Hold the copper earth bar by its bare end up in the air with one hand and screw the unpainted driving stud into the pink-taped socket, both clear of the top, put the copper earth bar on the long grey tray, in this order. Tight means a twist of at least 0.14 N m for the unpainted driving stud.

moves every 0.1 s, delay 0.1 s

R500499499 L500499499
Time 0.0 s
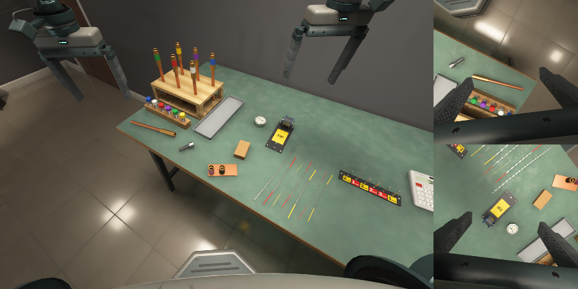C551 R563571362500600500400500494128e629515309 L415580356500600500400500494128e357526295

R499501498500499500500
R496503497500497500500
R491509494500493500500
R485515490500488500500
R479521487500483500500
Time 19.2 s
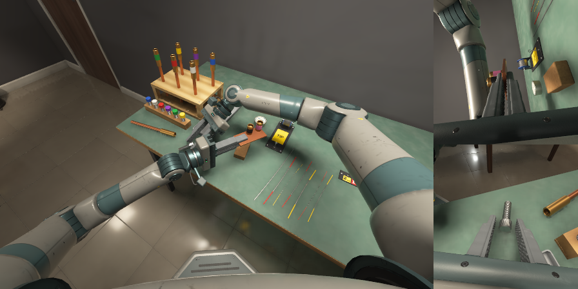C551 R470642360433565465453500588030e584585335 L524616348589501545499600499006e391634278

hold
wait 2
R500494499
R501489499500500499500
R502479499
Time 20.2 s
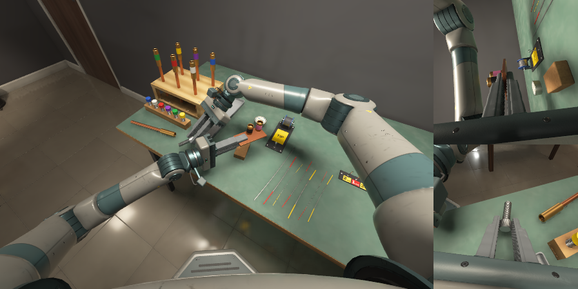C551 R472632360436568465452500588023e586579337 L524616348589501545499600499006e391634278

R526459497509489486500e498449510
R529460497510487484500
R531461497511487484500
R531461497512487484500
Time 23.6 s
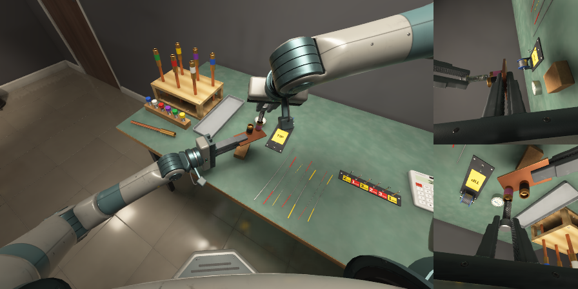C551 R536592359507581558401500512023e614522324 L524616349589501545499600499006e391634279

R501504498
R500503499
R499503499
R499504499
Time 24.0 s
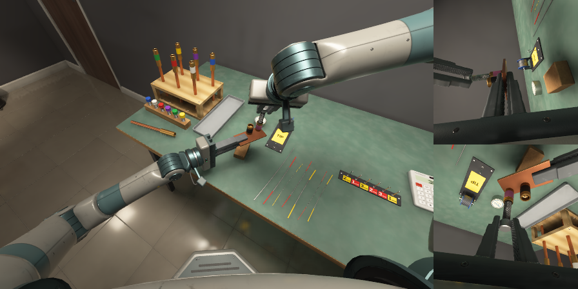C551 R536594359506581558401499512023e615524324 L523616349589501545499600499006e390634279

R500504499
R500505498
R500505499
hold
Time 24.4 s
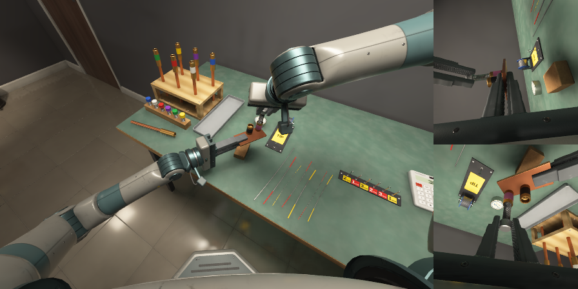C551 R536596359506581558401499512023e615525324 L524616349589501545499600499006e391634279

hold
hold
R500500499500500500513
hold
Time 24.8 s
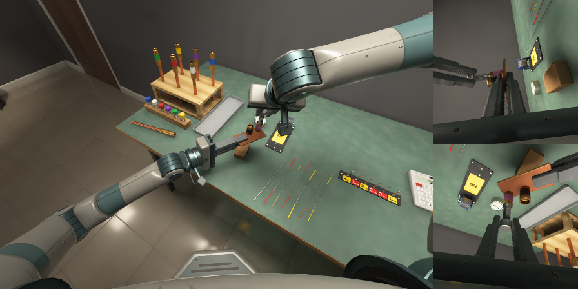C551 R536597359506582558401499512023e615526324 L524616349589502545498600499006e391634279

hold
hold
hold
R499499498498500500500
R499499498494500501500
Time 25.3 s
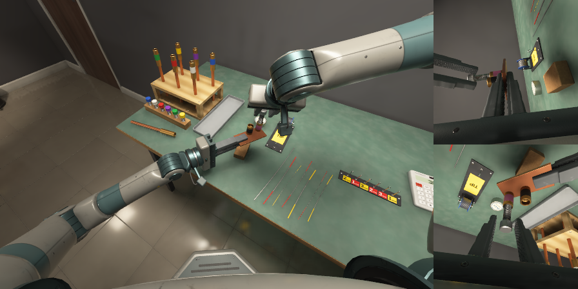C551 R536597359506582557401499512036e615526324 L524616349589501545499600499006e391634279

R500499499488500501500
R500500499483500502500
R500500499480500503500
R499500499478499504500
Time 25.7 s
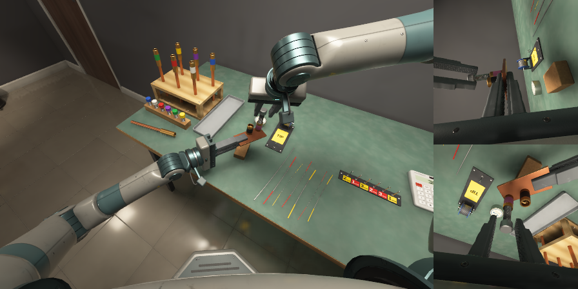C551 R536597359505589545401500512036e616525323 L523616349589502545499600499006e391634279

R499500498478499504500e501500499
R499501498478499504500
R499500498478500503500
R499500499479500503500
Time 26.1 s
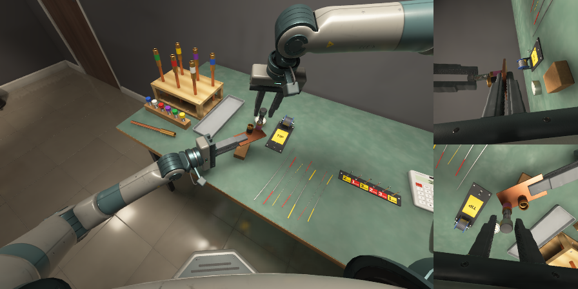C551 R536598359501598520401498512036e617525322 L523616349589502545499600499006e390634279

R499499499483500502500
R500499499488496502500
R500499498494479501500
R500499498498460500500
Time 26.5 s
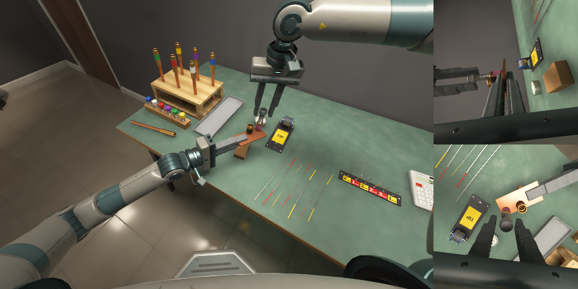C551 R536598359498600500400498509036e615527324 L524616349589502545499600499006e391634278

R500499498501446500500e498507503
R499499499502444500500
R499499499501459500500
R499499499500478500500
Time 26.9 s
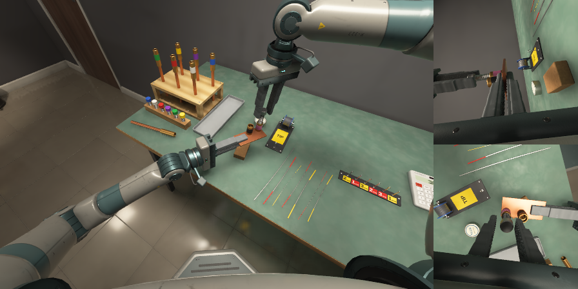C551 R536598359498600499412498452036e615530325 L523616349589501545499600499006e391634279

R500499499
hold
hold
hold
R499499498501500500464
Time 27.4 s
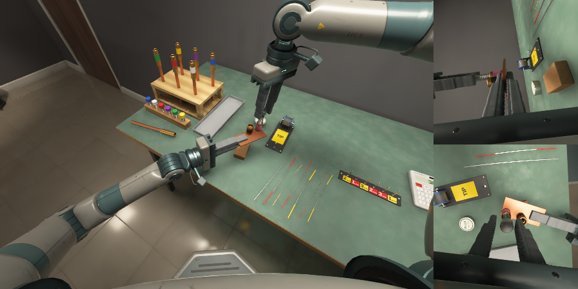C551 R536598359498600498419497442036e615531325 L523616349589502545499600499006e390634278

R499498498501504500500
R500498499500523499500
R500498499499545499500e498494500
R500498499499562499500
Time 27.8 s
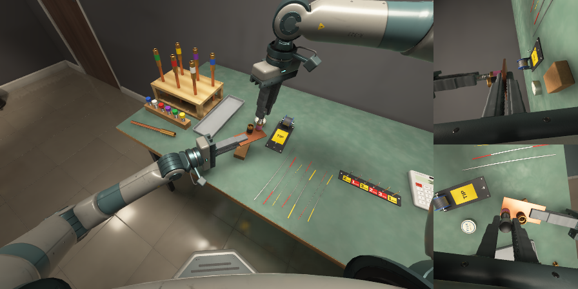C551 R536598358498600499411498454023e615531325 L524616349589502545499600499006e391634279

R500498499499568499500e497489499
R500498499499570499500
R500498499499570499500
R500498499499570499500e496488499
